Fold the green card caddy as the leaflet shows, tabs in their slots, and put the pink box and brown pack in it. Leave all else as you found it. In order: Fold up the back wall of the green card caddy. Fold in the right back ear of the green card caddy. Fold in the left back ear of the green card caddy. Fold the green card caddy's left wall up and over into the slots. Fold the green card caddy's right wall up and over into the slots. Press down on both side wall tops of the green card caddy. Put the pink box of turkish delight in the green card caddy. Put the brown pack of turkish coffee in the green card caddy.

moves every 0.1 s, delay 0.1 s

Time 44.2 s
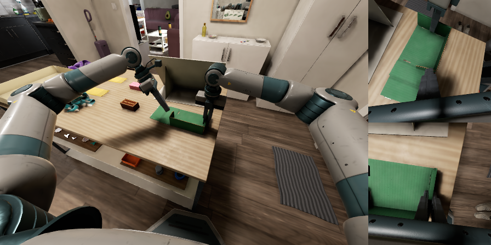C546 R524619362499600500593501464008e598557319 L471601370545588486520474405000e374560330

L467502527490477507500e495490497
L467502528491477507500e498493499
L467501528491477507500e499493500
Re498500501 L467502528491478507500
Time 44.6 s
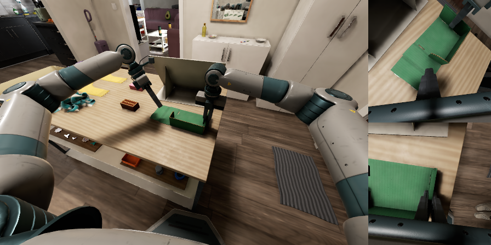C546 R524619362499600500593501464008e598558319 L461602380542590487545467417000e373557329

L467502527490478507500
R502504499500501501500 L467504527490477507500
R503504499501501502500 L469509526490477507500
R503504499501501504500 L474518523491477507500
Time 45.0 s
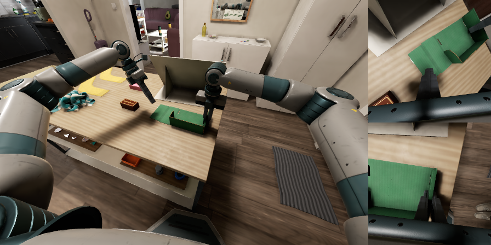C546 R524618362499600501593501464008e598557319 L451603387540591487564463433000e373555330

R503504499502500505500 L480526518491477507500
R503504499502500505500 L490534510491477507500
R503504499502500505500 L498538504491478506500
L504536499493485505500
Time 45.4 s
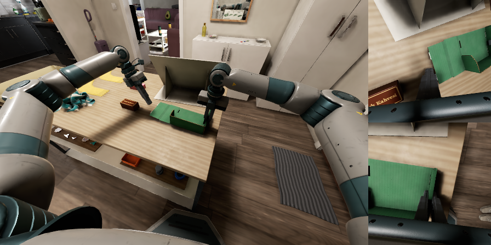C546 R525618362493600503593507464008e602558317 L445611393536592487581462455000e375557331

R502504499 L507529497
L514517494499497500500e505506503
L520507492
L518501492500499498500
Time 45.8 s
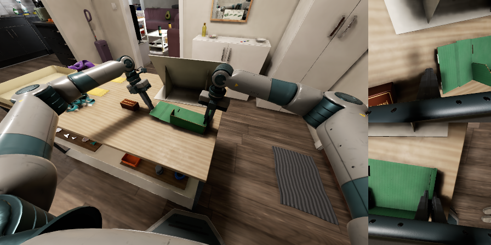C546 R525619362492600503593509464008e604559316 L448621392535592486586462466000e376561331

L512499494
hold
hold
hold
hold
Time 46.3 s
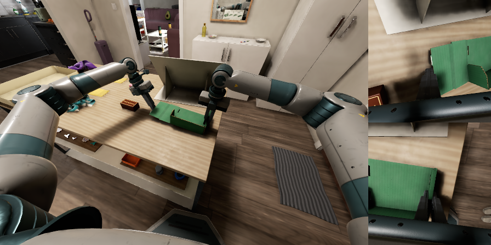C546 R525619362491600504593509464008e604559316 L451621391537592486586461467000e376562331

hold
hold
L502499499
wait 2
R501504499499500498500 L505495498499500499500
R501504499498500495500 L509490496499500497500
R501504499497500493500 L514482494498500494500
R500504499497500493500 L518476493497501493500
L522470491497501494500
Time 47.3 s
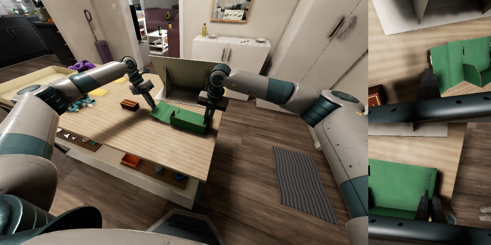C546 R525619362496600502593504464008e601558318 L453619390539591485585459467000e376561332

R500504499499500498500 L525465490
L530463488
L534462486
L539465484501500501500e516484511
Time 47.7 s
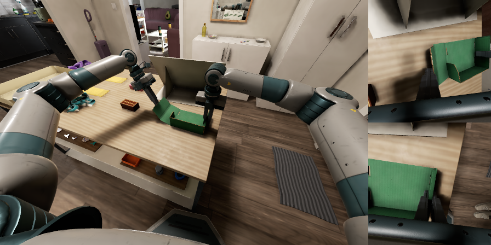C546 R525619362500600500593500464008e598557319 L461607387543589483582454467000e379558334

L542469483502500503500e520481513
L544477482502500505500
L544484482502500506500
L539493484503500507500
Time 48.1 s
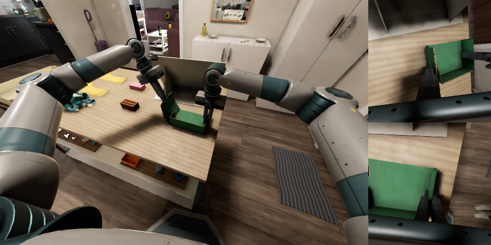C546 R525619362500600500593500464008e598557319 L474598382540590484584457467000e385552338

L533501486504500509522
L525511489504500510500
L519519492504500511539
L514526494504500511500
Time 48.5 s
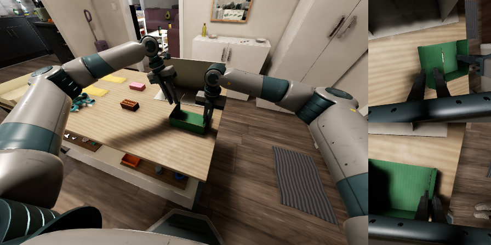C546 R525619362500600500593500464008e598557319 L483599378530595488588467465036e393550341

L512529494504500510510
L508531496504500510500e520505508
L506531497504500510500e518505507
L502530498504500510500e516504506
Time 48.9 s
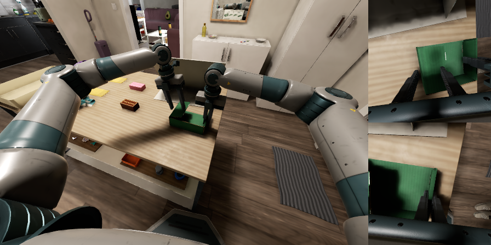C546 R524619362500600500593500464008e598557319 L487607377521597492591478465060e398551343

L499527500504500510489e515504506
L495523501503500509500e512503504
L493518502503500508487
L493514502503500507500
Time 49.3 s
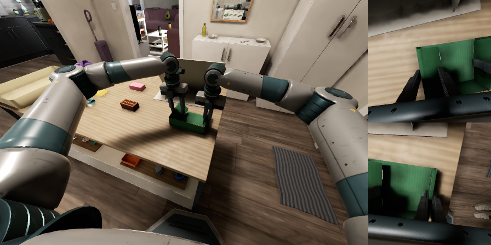C546 R525619362500600500593500464008e598557319 L486616377509600497593491464040e403551345

L494511502502501505490
L493506502502500504489
L494503502501500504490
L494501502501500504490
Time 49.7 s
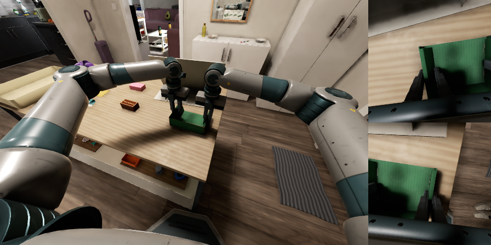C546 R525619362500600500593500464008e598557319 L485619378504600499593496463028e404551346

L494500502501500504490
L495499502501500503490
L496499501501500503490
L497499500501500502491
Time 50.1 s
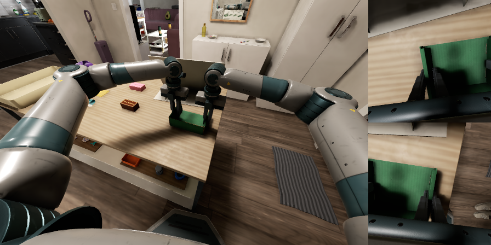C546 R524619362500600500593500463008e598557319 L483619378502600499593498463016e404551346

L498499500501500502493
L500499499501500501494
L501499499501500501495
hold
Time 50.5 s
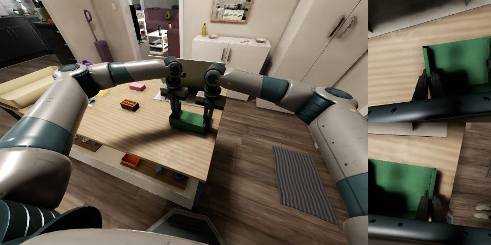C546 R525619362500600500593500464008e598557319 L483619378500600500593500463009e404550346

hold
R501508499 L500505499
R502512498 L500511500
R502517498 L499517500
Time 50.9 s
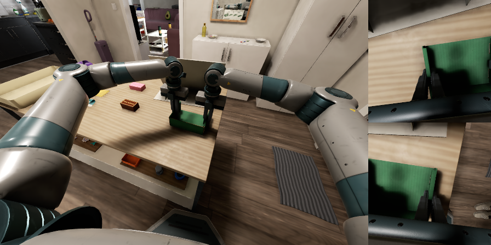C546 R525619362500600500593500464008e598557319 L483619378499600500593500464008e404550346

R502521498 L499522500
R502522498 L499523500
R501521498 L499522500
R501516499 L500515499
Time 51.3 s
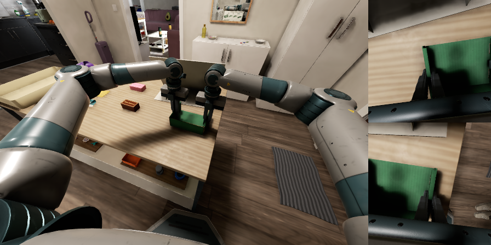C546 R525620363500600500593500463009e598558321 L483620380500600501593500464009e405552348

R500510499 L501509499
R500508499 L501508499
R500508499499500500515 L501508498499500500515
hold
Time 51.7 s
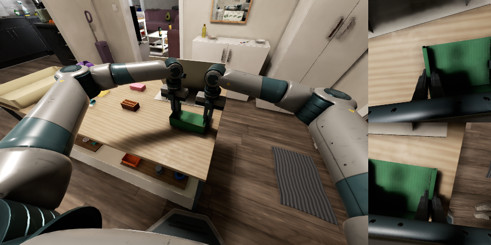C546 R525619363500600500593500464011e598558320 L483619380500600501593501464009e405551347

hold
hold
R500494497 L500493498
R500482498 L500481499
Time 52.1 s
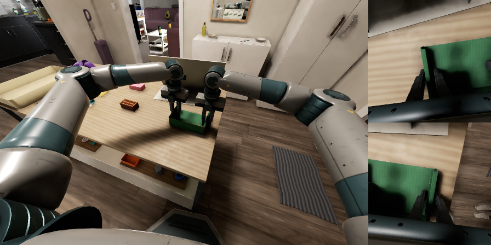C546 R524622361500600499593500464023e598558319 L483622378500600500593500464024e404552345

R500467499 L500467500
R501454499 L500454500e503474500
R502451498 L499451499
R506463497500500498500 L495462501500500502500
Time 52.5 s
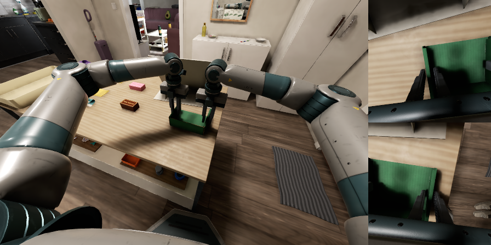C546 R525611361500600500593500464023e598551319 L483611378500600501593500464024e404545345

R509479495499500497500 L491479502501500503500
R509496496498500496500 L491496502501500504500
R506506497 L494507502
R503511498499500498500 L497512500
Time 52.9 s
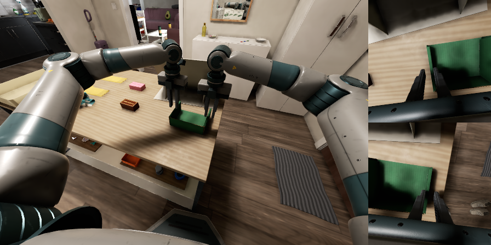C546 R527604361502600499593498464023e598548319 L481604379498600501593503463024e404542345

R501512498 L499514499
R501510498 L500516499
R501511499 L500521499
L499521499
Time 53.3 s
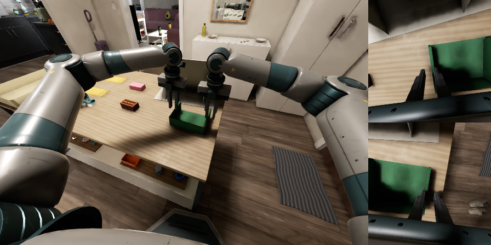C546 R527606361504600499593496463024e598549320 L480607380497600502593504463023e404544346

R501513499
R501517499 L498516500
R501521499 L498511499
R501522498 L498510499
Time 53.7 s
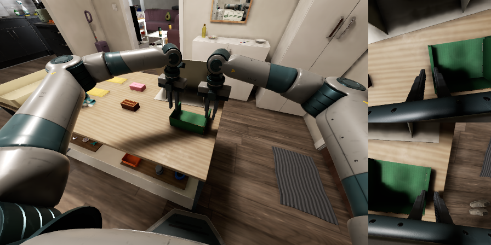C546 R527607362503600500593497463023e598550321 L480607381498600502593503463023e404544347

hold
R502522498 L499510499
hold
hold
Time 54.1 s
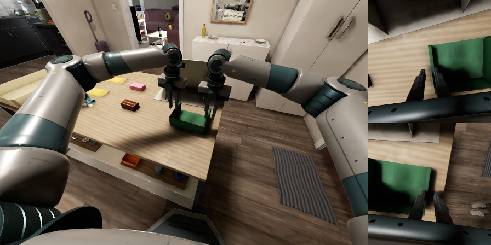C546 R527607362502600500593498463023e598550320 L480607381497600502593503464023e404544347

R502510498 L498497500
R504498498 L494486502500500501500
R514484496 L480479510503500500500
R527472493e518475490 L464474519507500498540e467488487
R542468490e532473482 L450480525510500496540e455492482
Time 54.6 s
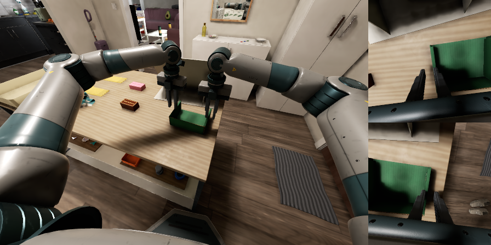C546 R528606361503600498593496463024e599548318 L478604380497600502593504463024e403542345

R552474487 L443488528511500495540
R558485487 L440496531511500495540
R562491488 L440500533511500495540
R563493488 L439500534511500496530
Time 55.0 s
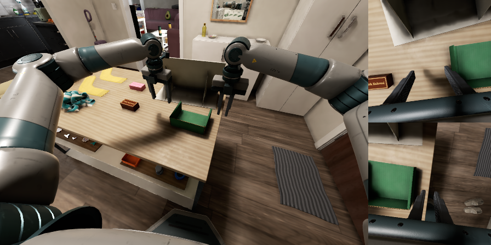C546 R543598358504600499593496464023e611542312 L462600389502599513593503464098e388541338

R561493487 L439499533511500496500e459508474
R554493488 L439498533511500496500e460508472
R544494490 L440499534511500495500e464508473
R528496494 L442499538512500495500
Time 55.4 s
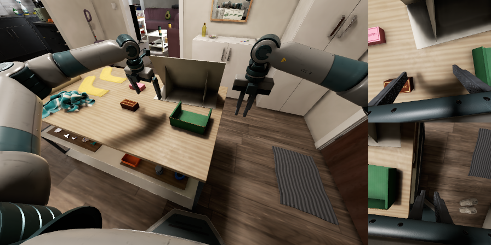C546 R564595354504600498593496464023e627542300 L440599402507596526593503464128e370545327

L446500542512499495500
L452500549512499495500
L457501554511499495500
L461501558511500496500
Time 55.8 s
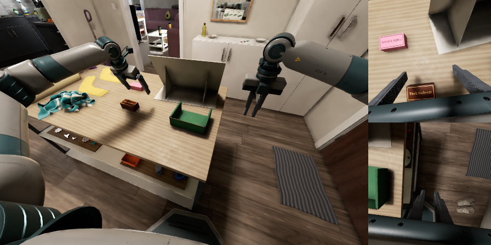C546 R569594353504600498593496464023e629542298 L423600416513592537593501465128e364548322

L464502560512500496500
R501500498 L466506559512500496500e511511511
L467510558512499495500
L472514549512499495500
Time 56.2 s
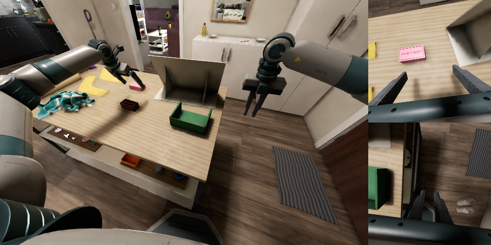C546 R569594353504600498593495464023e629542298 L411601435518586547593500464128e367551325

L479514540512499496500
L487511524509499497500
hold
hold
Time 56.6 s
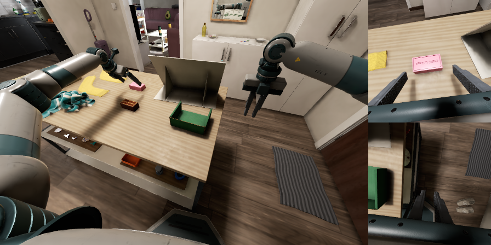C546 R569595352504600498593495464023e629542297 L404606447521580556594500465128e369556326

hold
hold
hold
L501499499
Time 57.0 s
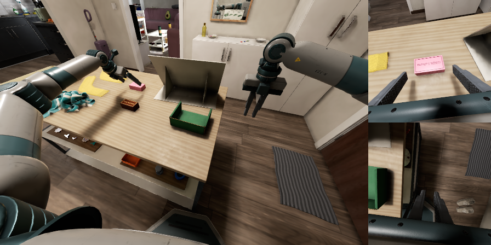C546 R569595352504600498593495464023e629542298 L404606448522579558594500465128e369556326

L501500500
L503508506
L506517513
L509526519
L509530523
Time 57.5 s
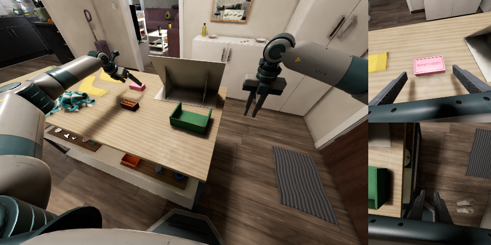C546 R569595352504600498593495464023e629542298 L405609451522579557594500465128e373558329

L509528521
L507523516
L504513509
L502506504
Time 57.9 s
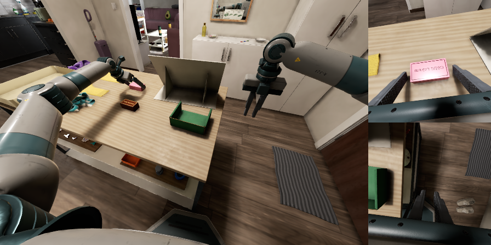C546 R569595352504600498593495464023e629542297 L407618457522579557594499465128e380563334

R500499499
hold
hold
L500498498500500500460
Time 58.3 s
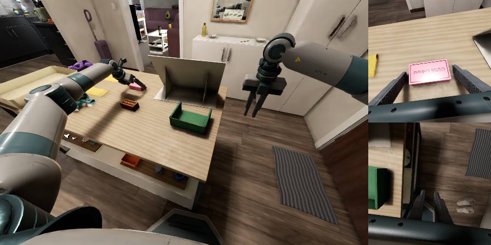C546 R569595352504600498593495464023e629542298 L407620458522579558594500465128e381563334

L500498498500500500460
L500498498500500500460
L501498499500500500490
L501496499500500500490
L501485499500500500490
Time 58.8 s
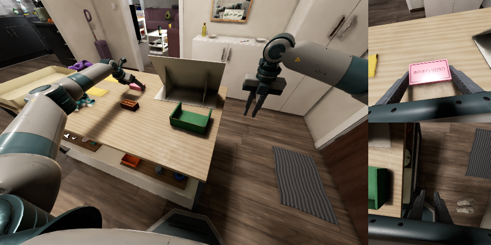C546 R569595352504600498593495464023e629542298 L407620458522579558594500465104e381563334

L501470498500501500500e502485503
L503451494501506500500e497477500
L506441487501513500500
L511444471500518500500
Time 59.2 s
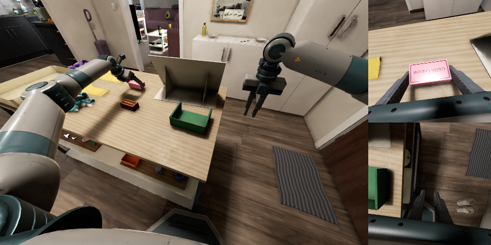C546 R569595352504600498593495464023e629542297 L407611457523579557593500462104e379557333

L516456458500519500500
L514474462500514500500
L509486475
hold
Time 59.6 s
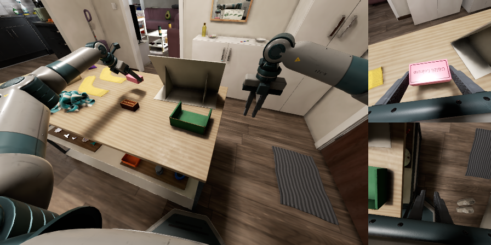C546 R569595352504600498593495464023e629542298 L411597447533579552584501446104e371554328

hold
L501499498
hold
L503498491500503500500
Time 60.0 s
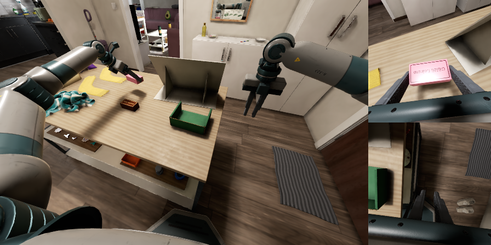C546 R569595352504600498593495464023e629542297 L412597445534579551583500445104e371554328

L508498478500509500500
L514498461500515500500
L519497445501519500500e471504475
L523497434500521500500e468501470
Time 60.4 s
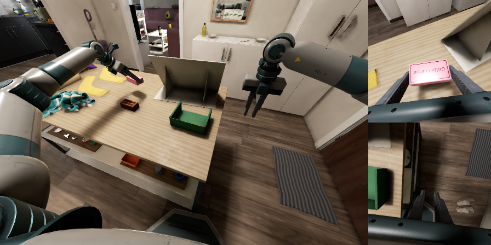C546 R569595352504600498593495464023e629542297 L415597438539579548578500437104e365555323

L524498428500521500500
L526498427499521499500
L528498427499521499500
L536498434499521499500
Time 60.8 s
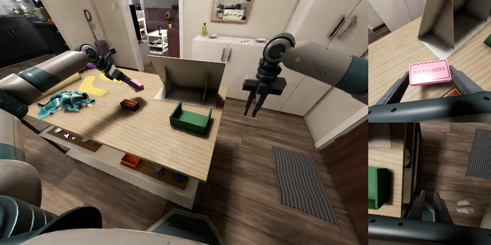C546 R569595353504600498593495464023e629542298 L422597417548579539562501421104e355555312

L548498444499521500500
L560498456499521500500e509502511
L568499464500521500500e517502520
L570498469500521500500e522502525
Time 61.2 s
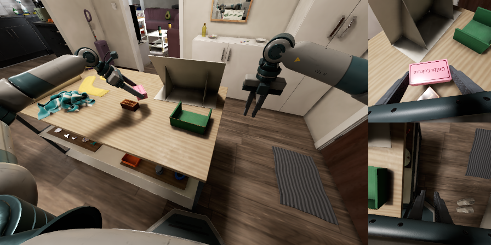C546 R569595353504600498593495464023e629542298 L437597400556579526542500409104e355556312

L570498470500521500500e527504529
L569498470500521500500e530503531
L570498470500521499500e533503532
L570498470500520499500
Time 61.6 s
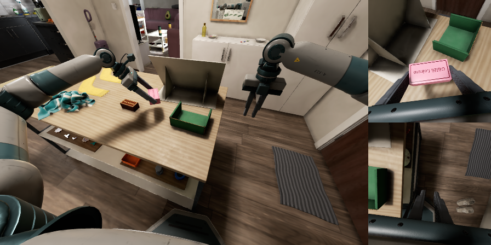C546 R569594353504600498593495464023e629542298 L459597391560579513520500402104e363556321

L570498470500520499500
L569498470500520500500
L568498470500520500500
L568498471500520500500e550503532
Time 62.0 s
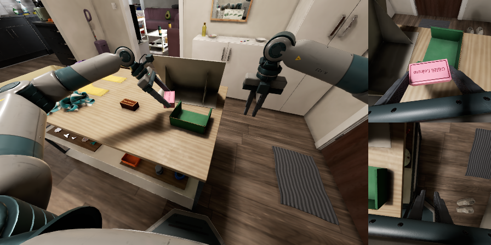C546 R569594353504600498593495464023e629541298 L479596383562579500501500400104e372557329

L568498471500520500500e555502532
L567501471500520499500e557502530
L565506471500520499500
L553520477500517499500
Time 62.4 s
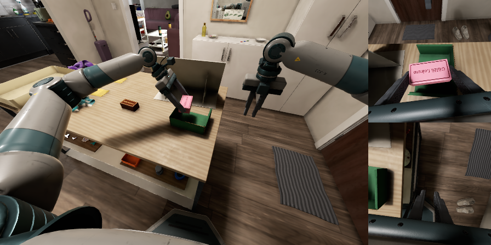C546 R569594352504600498593495464023e629542298 L503597372560579485475500403104e393558341

L534539484
L517551492
L505550496
L501538498e503520498
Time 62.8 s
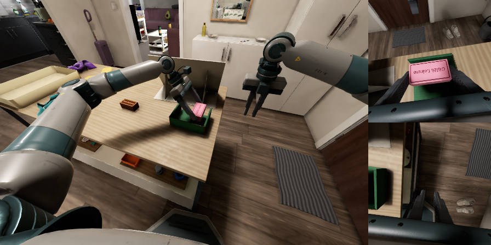C546 R569594352504600498593496464023e628542298 L514609368558579477464500407104e400567343

L500526499
L500515499
hold
L499503499501500501514
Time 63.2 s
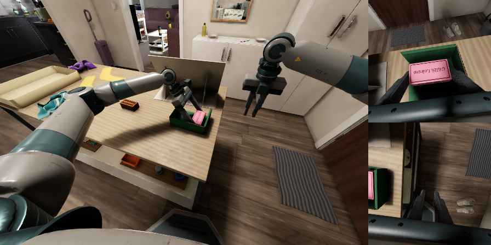C546 R569595352504600498593496464023e629542298 L514618368558578477464500407104e400570343

L499500499500500500510
hold
L500500499500500500500
hold
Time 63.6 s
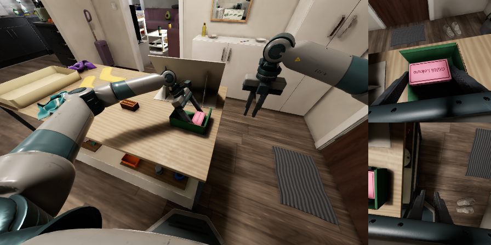C546 R569595352504600498593496464023e629542298 L514619368558579478464500407114e400570343

hold
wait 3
L499498499
hold
hold
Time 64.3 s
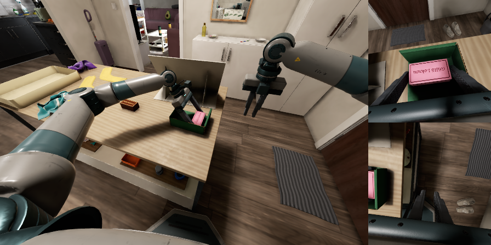C546 R569595352504600498593496464023e629542298 L514619368557579478464500407114e400570343

L499487499
L499473499
L495456501501501503500
L489447502503501506462
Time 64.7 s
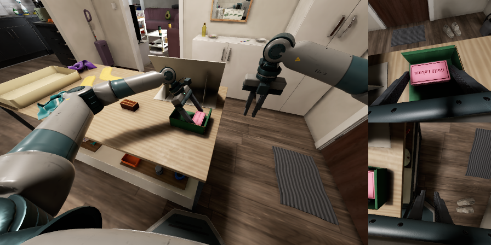C546 R569595352504600498593496464023e629542298 L514613368557579478464500407114e400567343

L474451507504501509500e497461503
L458464512504500510500e487464498
L444480516504500510500
L436492519504500510500
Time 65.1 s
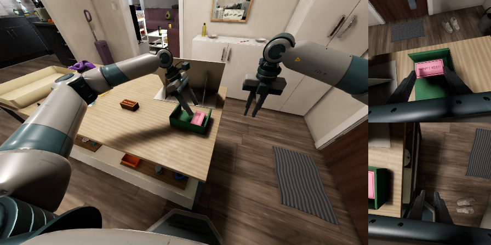C546 R569595352504600498593496464023e628542298 L503600371549585481463501407076e396555343

L433498519504500510500
L432501520504501511500
L432501520504501511500e475490488
L432502520504500511500e476489487
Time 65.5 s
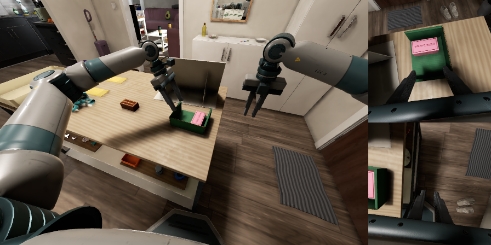C546 R569595352504600498593496464023e629542298 L482600378539591485463501407076e387552339

L433502520504500510500e477490487
L432502520504500511500e481492489
L432501520504500511500e482493489
L432501519504500511500e484493490
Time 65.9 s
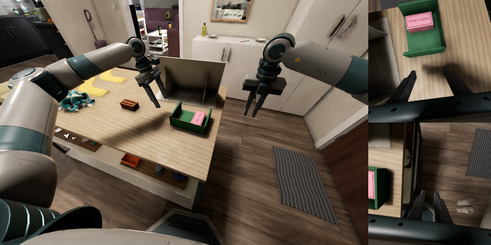C546 R569594352504600498593496464023e629542298 L460600385529595489463501407076e380549334

L433501520504500511500e484494489
L433501520504500510500e486495491
L433501520504501510500e487495491
L432502519504501511500e487496490
